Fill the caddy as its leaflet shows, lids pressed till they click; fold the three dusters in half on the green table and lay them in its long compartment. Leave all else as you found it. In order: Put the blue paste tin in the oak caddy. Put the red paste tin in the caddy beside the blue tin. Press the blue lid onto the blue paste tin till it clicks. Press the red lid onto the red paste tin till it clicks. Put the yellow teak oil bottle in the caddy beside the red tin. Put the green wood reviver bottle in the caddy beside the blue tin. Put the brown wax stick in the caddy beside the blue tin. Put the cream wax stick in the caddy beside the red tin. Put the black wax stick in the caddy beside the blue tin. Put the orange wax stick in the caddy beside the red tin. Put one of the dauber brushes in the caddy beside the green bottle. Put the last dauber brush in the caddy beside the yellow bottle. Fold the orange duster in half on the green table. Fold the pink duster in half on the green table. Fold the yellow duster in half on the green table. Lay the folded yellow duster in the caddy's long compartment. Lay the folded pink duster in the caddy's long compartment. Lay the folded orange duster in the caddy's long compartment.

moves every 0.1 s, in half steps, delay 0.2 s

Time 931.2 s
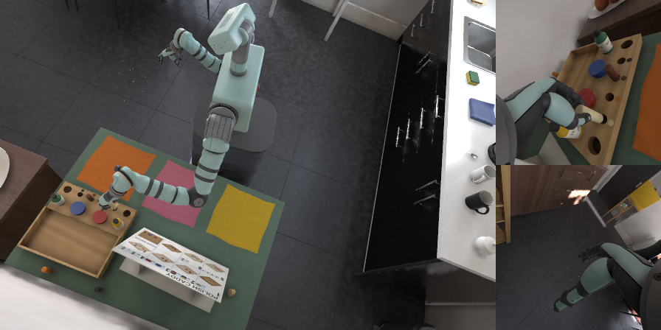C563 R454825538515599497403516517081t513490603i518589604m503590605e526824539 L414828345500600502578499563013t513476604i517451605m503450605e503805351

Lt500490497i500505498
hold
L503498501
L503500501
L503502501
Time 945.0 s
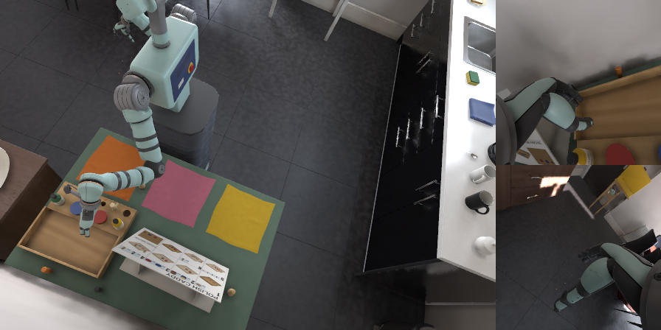C563 R391825571515599495407516533081t513490603i518589604m503590605e463824561 L402808317479598497490500600034t513484604i517437605m503437605e455808381

hold
hold
hold
L502498495500496500500t500501500i500499500m500499500
L504498486499492503500
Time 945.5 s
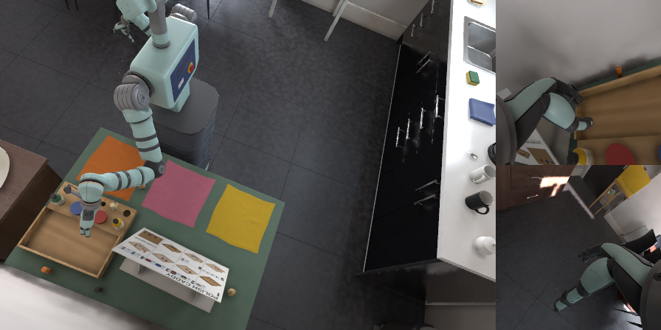C563 R391825571515599495407516533081t513490603i518589604m503590605e462824561 L402808317479598497490500600034t513484604i517437605m503437605e456808381

L507500470498484505500
L509504457498476507500
L509506452496472508500
L511504452496472506500
L511502452496474506500
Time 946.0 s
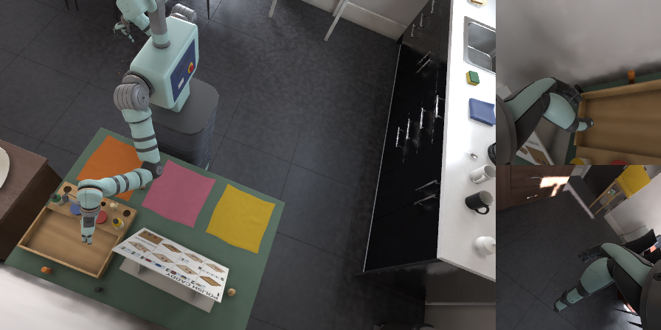C563 R391825571515599495407516533081t513490603i518589604m503590605e462824561 L404810309476597493476501597035t513485604i517436605m503437605e453808380

L512504454496472508500
L512504454496472508500
L510506454496472506500
L510506454494472506500
L510508456494474506500
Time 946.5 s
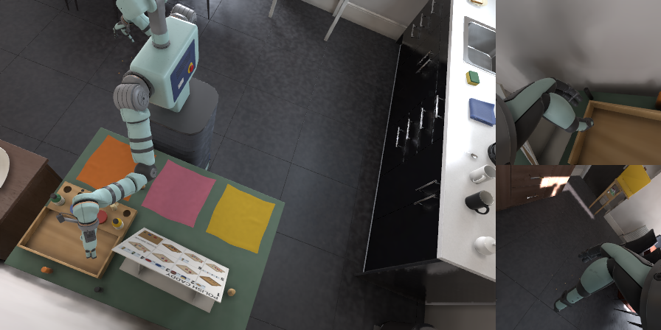C563 R391825571515599495407516533081t513490603i518589604m503590605e462824561 L406812296473595485454500589035t513485604i517436605m503437605e448806376

L510512456496474506500
L512514456496476506500
L513518451496480506500e492476477
L516526448495482504500
L518530447494482502500
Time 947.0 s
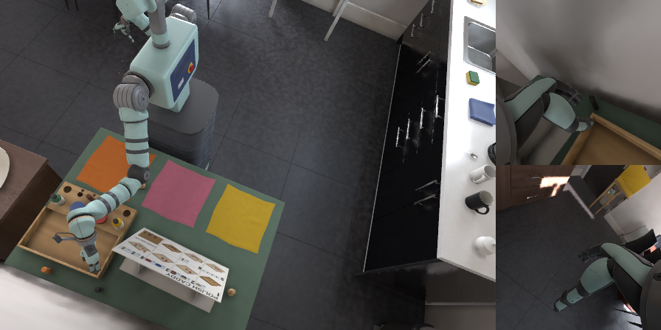C563 R391825571515599495407516533081t513490603i518589604m503590605e462824561 L409816281472593475432500573035t513485604i517436605m503437605e442802371

L517532450496484501500
L517530456497486503500
L515526463495486504500
L511516475496490501500
L506508487498494501500
